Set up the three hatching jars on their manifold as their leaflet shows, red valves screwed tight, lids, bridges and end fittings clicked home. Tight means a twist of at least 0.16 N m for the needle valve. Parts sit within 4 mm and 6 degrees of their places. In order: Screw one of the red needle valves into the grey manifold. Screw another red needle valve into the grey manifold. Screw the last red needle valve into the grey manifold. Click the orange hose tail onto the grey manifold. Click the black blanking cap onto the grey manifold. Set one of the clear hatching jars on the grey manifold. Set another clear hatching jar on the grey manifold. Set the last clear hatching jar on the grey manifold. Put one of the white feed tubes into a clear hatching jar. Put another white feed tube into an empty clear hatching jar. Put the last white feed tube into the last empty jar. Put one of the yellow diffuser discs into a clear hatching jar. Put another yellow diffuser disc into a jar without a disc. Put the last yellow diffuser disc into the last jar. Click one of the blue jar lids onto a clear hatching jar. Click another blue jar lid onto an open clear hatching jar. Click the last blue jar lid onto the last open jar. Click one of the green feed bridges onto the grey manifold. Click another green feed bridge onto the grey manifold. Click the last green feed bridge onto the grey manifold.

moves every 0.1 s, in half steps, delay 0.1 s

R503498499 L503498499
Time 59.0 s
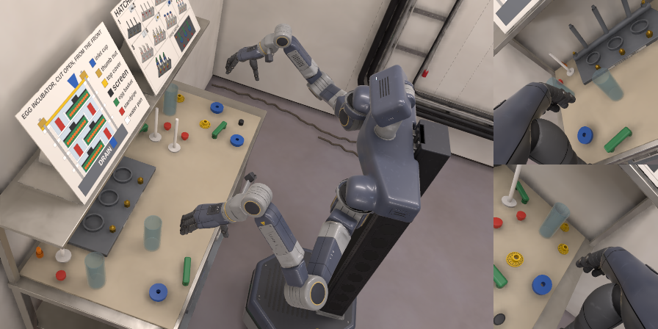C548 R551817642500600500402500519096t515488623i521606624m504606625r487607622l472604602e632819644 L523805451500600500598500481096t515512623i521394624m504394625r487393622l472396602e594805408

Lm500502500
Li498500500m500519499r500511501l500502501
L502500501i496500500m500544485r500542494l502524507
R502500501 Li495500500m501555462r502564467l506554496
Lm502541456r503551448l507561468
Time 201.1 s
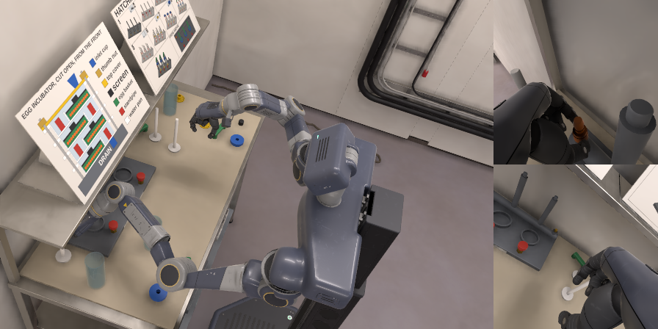C548 R516806548495600501406495534025t515519625i515575625m506543574r490540566l479539559e591802580 L416852474456586526563509577012t515472624i515434625m506456574r490460566l478461559e507822423

Lt500497500i501505500
Lt500497500i501505500l501500497
hold
Lt500497500
Ll500501497
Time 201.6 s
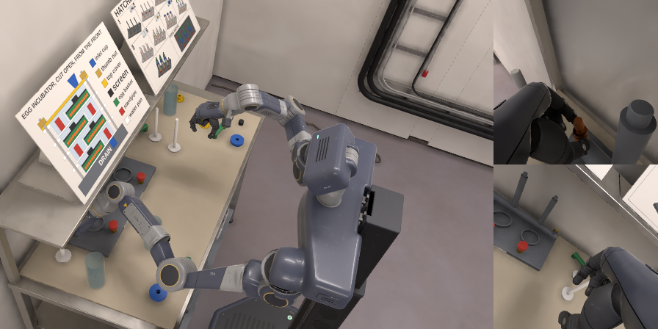C548 R516806548495600501406495534025t515519625i515575625m506543574r490540566l479539559e591802580 L416852474456586526563509577008t515470625i516437626m506456574r490460566l479461557e507822423

Li500503499
hold
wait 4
Lt500493498i501507498l500499505
L501496496t501488496i502512496m500500497r500500497l500498503
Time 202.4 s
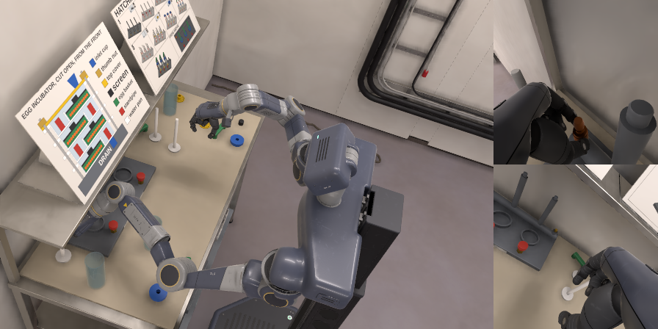C548 R516806548495600501406495534025t515519625i515575625m506543574r490540566l479539559e591802580 L416852474456586526563509577008t515469625i515437626m506456574r490460566l479462555e507822423

L501494496t501483495i502517495l501498500
Lm500500497r500500497
Lm500500497r500500497l501499498
L503494499m500500497r500500497l500500498
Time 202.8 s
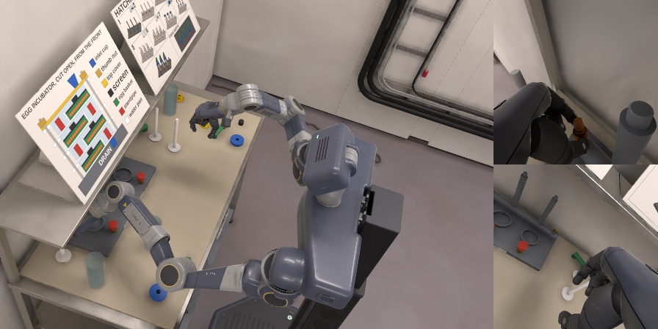C548 R515807548495600501406495534025t515519625i515575625m506543574r490540566l479539559e591802580 L416852474456586526563509577007t515469625i515438626m506456571r490460563l479460556e507822423

Lm500500497l500500498
Lm500500497r500500497l500500498
R504500499t500502500i500498501 Lt501488496i502512496
R509506510499506502500t500509498i500493499m500500499r500500499e520496503 Lt501496499i501504499m500500501r500499500l500500501
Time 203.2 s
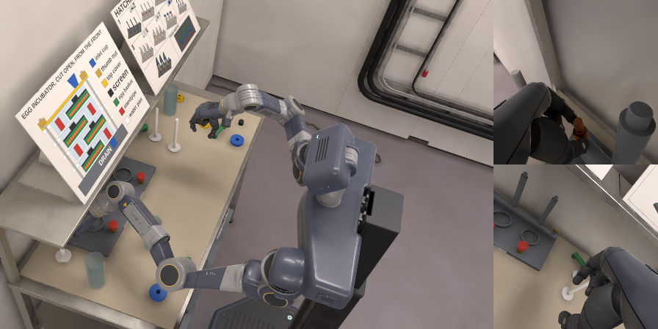C548 R516807548495600501406495534025t515519625i515575625m506543574r490540566l479539559e591802580 L416851474456586526563509577007t515469625i515438626m506456568r490460559l479460553e507822423

R517516523498514506500t500502500i500498500m501500500r499500500e549500507 Lt500501500i500499500r500500502
R527524537495522509500e561516503 L503494497t500502500i500498500
R534530548495526509500m500500501r500500501 L503494497t500503500i499497500
R537536558494530511500 L508488496t500504500i499496500
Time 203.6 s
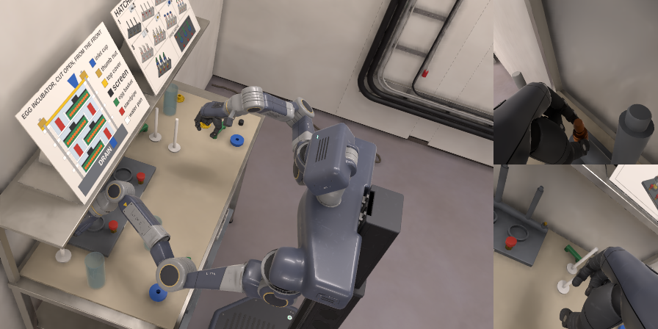C548 R520811554491600500411492545020t515522624i516572625m507543574r490540566l479539559e600803581 L416850474456586526563509577010t514471625i515436626m506456569r490460561l478460555e507822423

R538540560494534511500 L515482495t501510499i500489499m500500502r500500502l500500502
R540540561496534511500 L528480493496500501500m500501503l501501503
R539538558496534511500e560550475 L544484490494500500500t500506500m500501504r500500502l501501504
R541538559494534511500e552556468 L557482482492506499500i500498500r500500502e502522465
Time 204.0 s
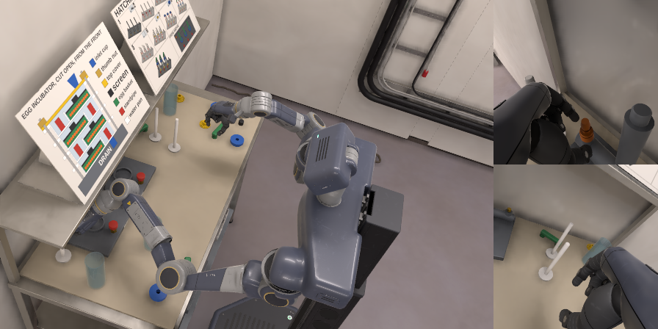C548 R527820568483598498426488566021t515521625i516572625m506543575r490540566l479539559e614815577 L420847473456586524563511577024t515480624i515426625m506456571r490460563l479461557e507823421

R541538559494532511500e544564460 L561476471489512500500m500500502r500500502e504526448
R539538558496532511500e539560457 L563470454487520500500r500500502l500500501e508528435
R539538558496534511500e537552456 L563464442486528497500e512526424
R539538558494534511500e533546455 L562458433487532495500r500500501e512520417
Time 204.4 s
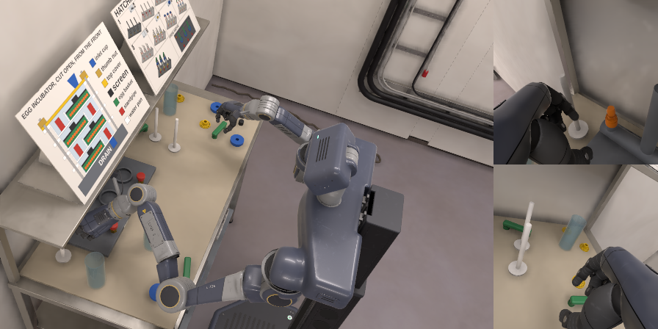C548 R535828581474597499445486582021t515521625i516572625m506543575r490540566l479539559e625828569 L433841466458588522571517568025t515481625i515425625m506457574r490460565l479461559e508829410

R538540560494534511500 L561454430487534495500e514512420
R540540561496534511500e506558447 L559450430487534495500
R540540561495534513500e485572440 L559450430487532493500
R539538558495534513500e471570439 L561450430490532492500
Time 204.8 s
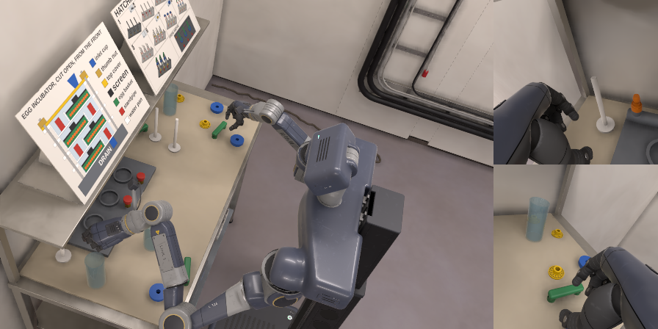C548 R543837595466594502469486594021t515521625i516572625m506543575r490540566l479539559e630840558 L446831452466591523586520547025t515481625i515425625m506457574r490460566l479461559e512832393

R539538558494534511500e463560444 L561448430490530492500
R539538558494534511500e459550449 L561446430489530494500
R538540560494534511500e459542454 L562448433489530494500
R538540560496534511500e459534460 L562448433490530492500
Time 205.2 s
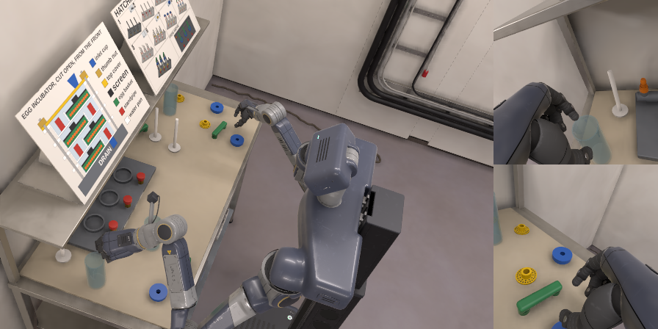C548 R551846609458591507495490599021t515521625i516572625m506543575r490540566l479539559e623853546 L460820437475594522595519525025t515481625i515425625m506457574r490460566l479461559e516831379

R539540558496534511500e470522472 L561448435492530493500e514470441
R536536553495530509500 L558452440492528493500e519454428
R530530547497526509500 L551456446494524494500e524446426
R523522536497522508500 L538466458495518496500e525452437
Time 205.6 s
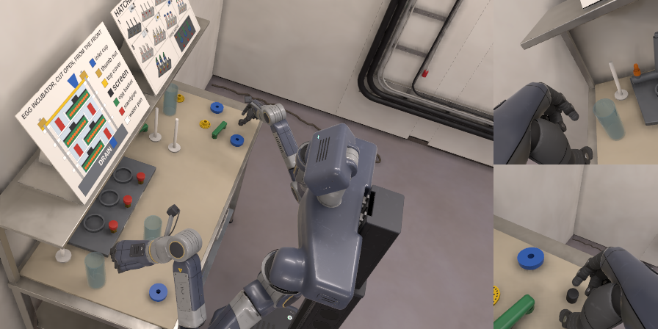C548 R558854621454588514519495598021t515521625i516572625m506543575r490540566l479539559e617858540 L473810424484597520599515504025t515481625i515425625m506457574r490460566l479461559e520825366

R517516523499516504500 L527478471497512497500e524462451
R508506513499508502500 L514488486499506497500
hold
L503498499
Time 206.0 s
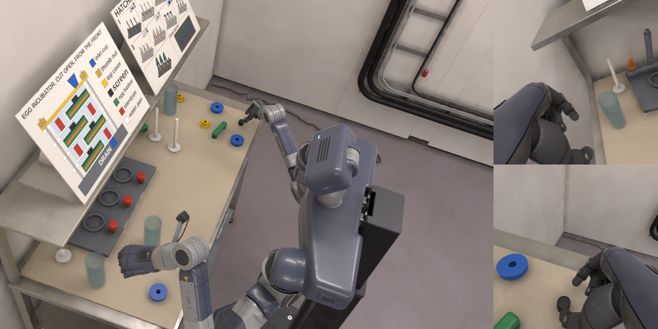C548 R561857626453587517529497596021t515521625i516572625m506543575r490540566l479539559e617858539 L478806419487597519599514496025t515481625i515425625m506457574r490460566l479461559e524817356

hold
hold
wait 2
R501498496
hold
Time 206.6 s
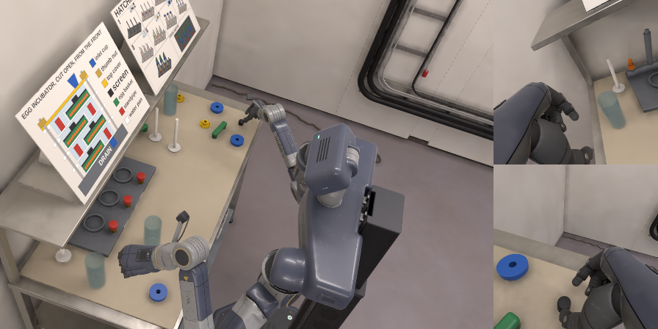C548 R561857626453587517528497596021t515521625i516572625m506543575r490540566l479539559e617858539 L478806419488597520599513496025t515481625i515425625m506457574r490460566l479461559e524817356

hold
hold
R497520501t500506500i499496500
R492542504
R490544503t500506500i500496500
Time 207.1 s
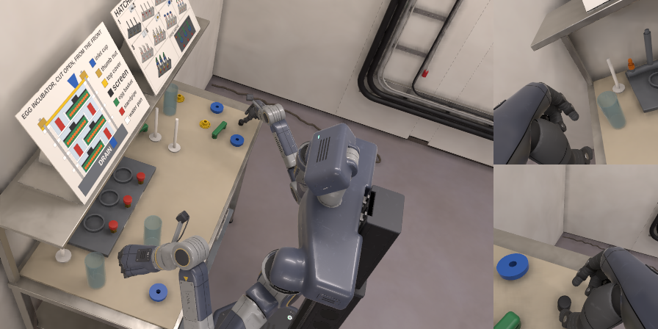C548 R560859626453587517529497596020t515522625i515572625m506543575r490540566l479539559e617858538 L478806419488597520599513497025t515481625i515425625m506457574r490460566l479461559e524817356

R493532502t500505500i500495500
R497516501502500501500t500505500
Rt500505500i500496500
Rt500505500i500495500
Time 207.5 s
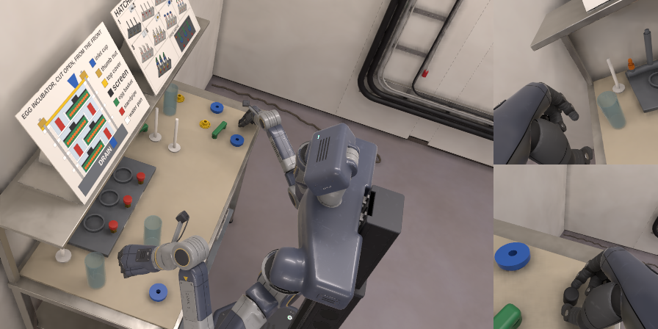C548 R558866627453587517528496596010t515530625i515566625m506543575r490540566l479539559e615860535 L478806419488597520599513497025t515481625i515425625m506457574r490460566l479461559e524817356

Rt499506500
Rt500507497i501493498m500500499r500500499
Rt501515495i502487496m500500497r500500497l500500497
Rt502520492i504481493l501500497
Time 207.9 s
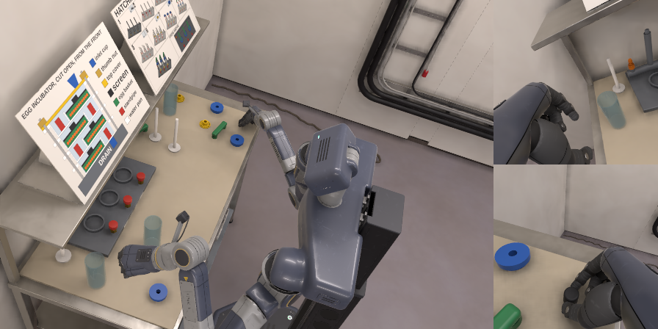C548 R559866627453586517528496596007t515532625i515565626m506543574r490540566l479539559e615860535 L478806419488597520599513497025t515481625i515425625m506457574r490460566l479461559e524817356

Ri503482493m500500497r500500497
R501498498t502520493i503481493m500500497r500500497l501501498
Rm500500497l500500498
Rm500500497r500500498l501498498
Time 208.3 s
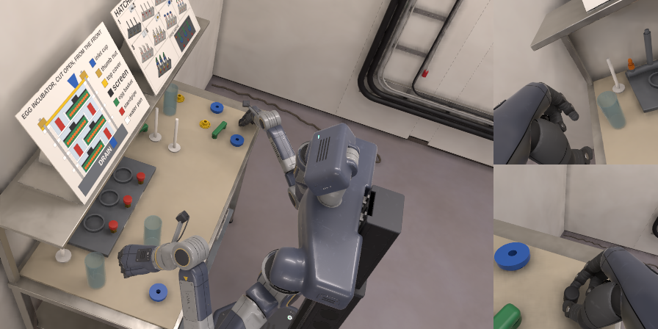C548 R559866627453586517528496596005t516534624i516563625m506544571r490540562l479540556e615860535 L478806419488597520599513497025t515481625i515425625m506457574r490460566l479461559e524817356

Rl501498499
hold
hold
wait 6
R503480499
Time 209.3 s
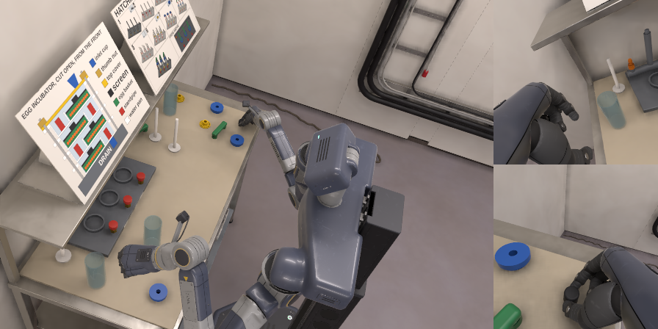C548 R558866627453586517528496596005t516533624i516563625m506544568r490540561l480538554e615860535 L478806419488597520599513497025t515481625i515425625m506457574r490460566l479461559e524817356

R501462498
R491462490501498503500
R479472482503496503500
R461476467506492506500
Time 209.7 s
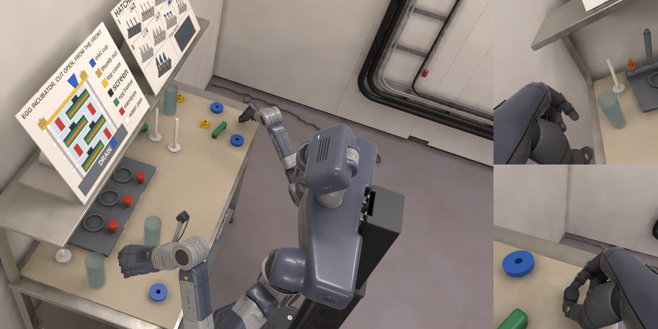C548 R557860626452586518528496596005t516533624i516563625m506544568r490540561l480538554e615859538 L478806419488597520599513497025t515481625i515425625m506457574r490460566l479461559e524817356

R444474455509490510500e494508487
R430478445511488512500
R423486443510486514500
R414490444511484517500
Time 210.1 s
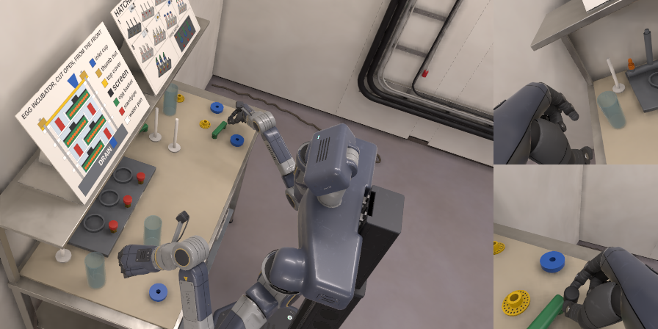C548 R544855616444581519520491597005t516533624i516563625m506544568r490540561l480538554e613861535 L478806419488597520599513497025t515481625i515425625m506457574r490460566l479461559e524817356

R413490448513484517500
R412484449514486515500
R413472452514486515500
R417460458513484517500e488494521
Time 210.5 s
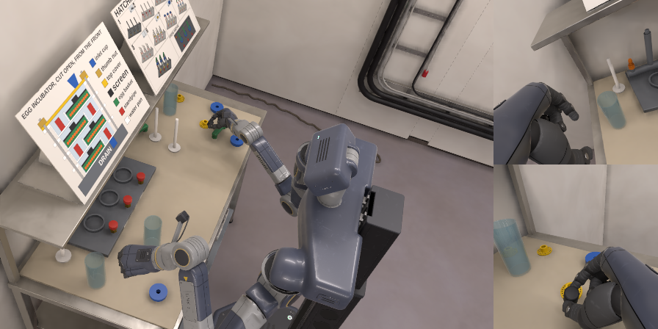C548 R524851604433572519511484598005t516533624i516563625m506544568r490540561l480538554e609863529 L478806419488597520599513497025t515481625i515425625m506457574r490460566l479461559e524817356

R419452465513484517500
R423442472513482517500
R425434478513480517500
R433428487511478517500
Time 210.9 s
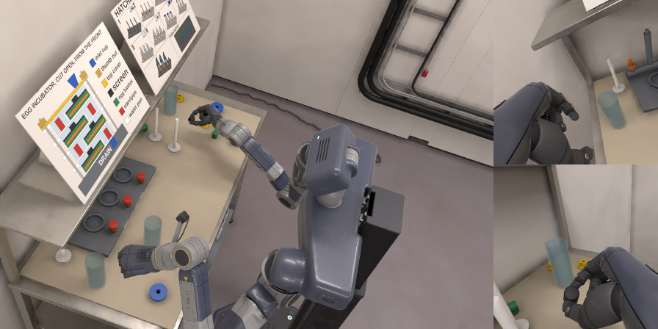C548 R505840597422561516501475597005t516533624i516563625m506544568r490540561l480538554e606861536 L478806419488597520599513497025t515481625i515425625m506457574r490460566l479461559e524817356

R437426492510478514500e479464565
R447438494509478510500
R453454490509476505500
R456474480508476501500 L503500499
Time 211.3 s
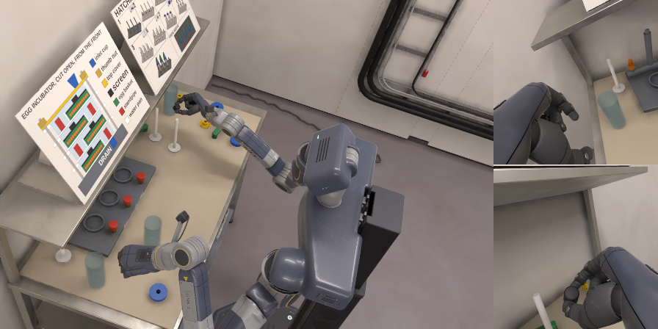C548 R491826594416553507487467594005t516533624i516563625m506544568r490540561l480538554e601854548 L478806419488597520599513497025t515481625i515425625m506457574r490460566l479461559e524817356

R456488467506474496500
R453502458504472489500
R450510457504472482500e482458545
R451514459504474478500
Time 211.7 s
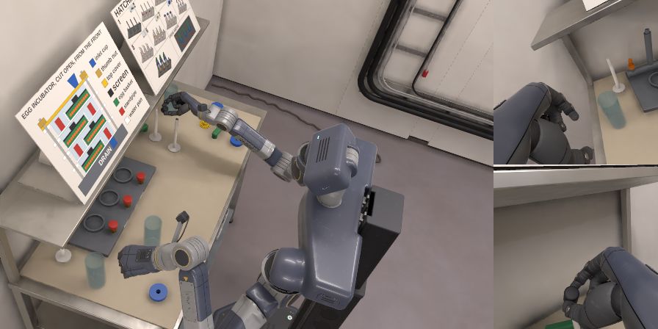C548 R481825586419558492467465588005t516533624i516563625m506544568r490540561l480538554e598848556 L478806419487597520599513497025t515481625i515425625m506457574r490460566l479461559e524817356

R453512460501478475500
R453518453499484474500
R452528445496488475500
R445542444495490477500e440468506
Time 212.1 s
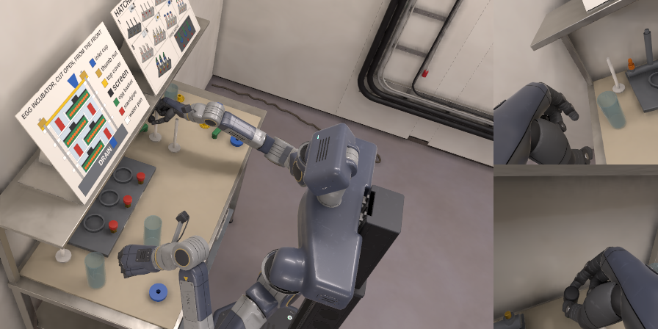C548 R470829576433572481448473581005t516533624i516563625m506544568r490540561l480538554e590838564 L478806419487597520599513497025t515481625i515425625m506457574r490460566l479461559e524817356

R435550449494494476500e432466501
R425550454493498478500
R417544458493498478500
R418532462493500478500
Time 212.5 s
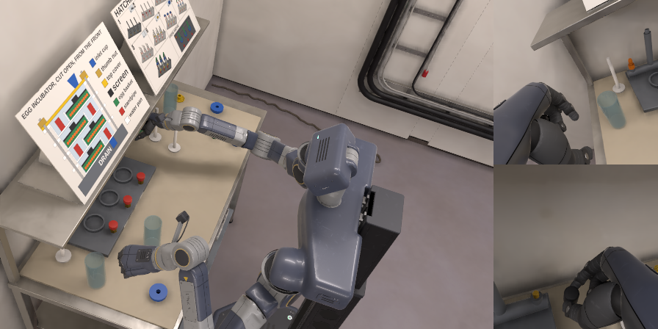C548 R456841565448581475441487580005t516533624i516563625m506544568r490540561l480538554e575831564 L478806419487597520599513497025t515481625i515425625m506457574r490460566l479461559e524817356

R425524467494502481500
R444514474495502485500
R464508483497502490500
R484502492
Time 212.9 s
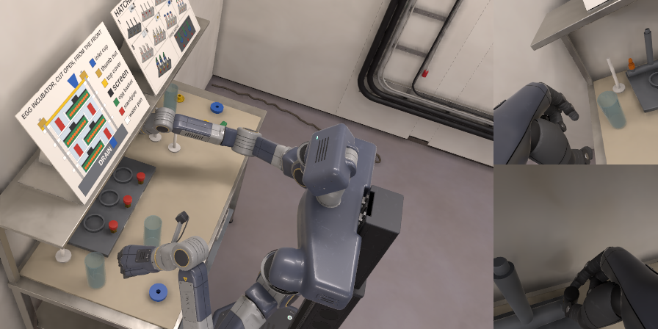C548 R441846558459586471441499580005t516533624i516563625m506544568r490540561l480538554e557822557 L477806419488597520599513497025t515481625i515425625m506457574r490460566l479461559e524817356

R496498499
hold
hold
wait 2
R502500501
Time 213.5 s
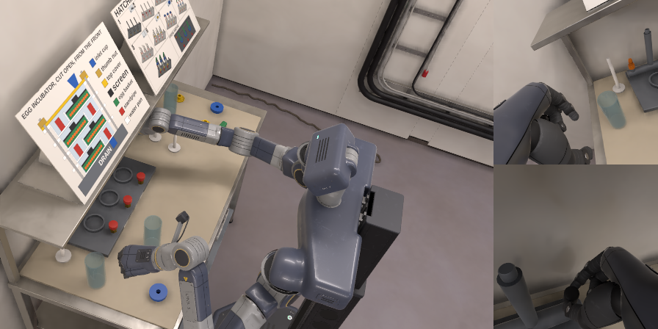C548 R439846558459587471441499581005t516533624i516563625m506544568r490540561l480538554e554820555 L478806419488597520599513497025t515481625i515425625m506457574r490460566l479461559e524817355

hold
R504500501
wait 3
R503506503499500497500
R504512506498500495500
R503512503
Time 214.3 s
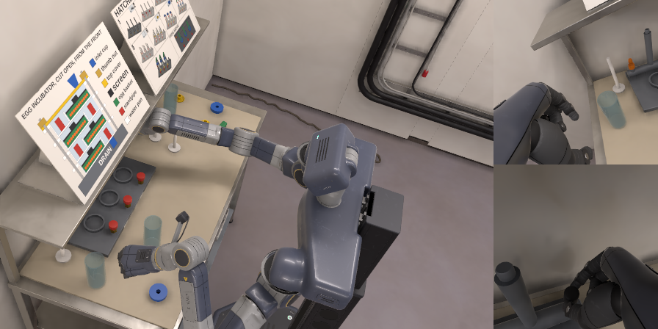C548 R440847558460587471441500581005t516533624i516563625m506544568r490540561l480538554e554820555 L478806419488597520599513497025t515481625i515425625m506457574r490460566l479461559e524817355

R502508501
R503508499
R503508499
R503506499e499496502
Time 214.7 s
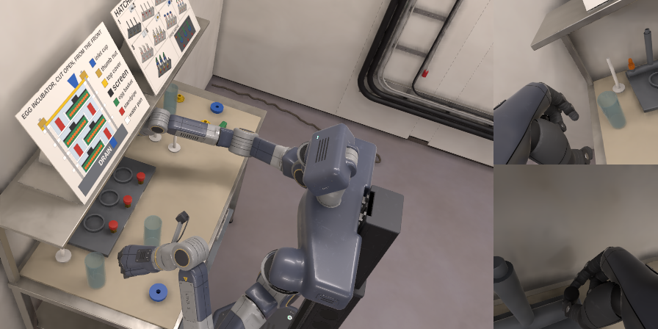C548 R440850559462587470441502581005t516533624i516563625m506544568r490540561l480538554e553821555 L478806419488597520599513497025t515481625i515425625m506457574r490460566l479461559e524817355

R502506501
R504508501
R504508499
hold
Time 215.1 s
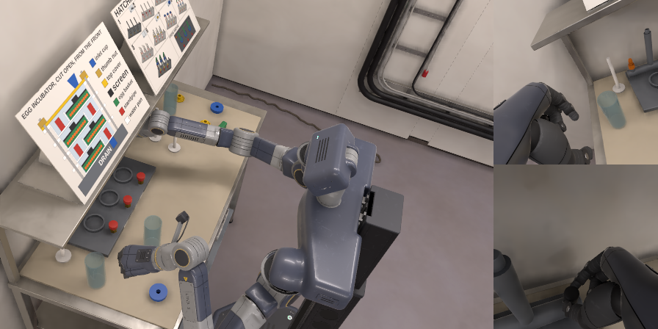C548 R440852559462587470441501581005t516533624i516563625m506544568r490540561l480538554e554821555 L478806419488597520599513497025t515481625i515425625m506457574r490460566l479461559e524817355

hold
R502502501t501514496i501488497m500500505r500500504l499501504
R502504501t503528488i504474489m500500503r500501502l499502502
R502506501502500501500t505540479i507463480m500501499r499501499l500501500
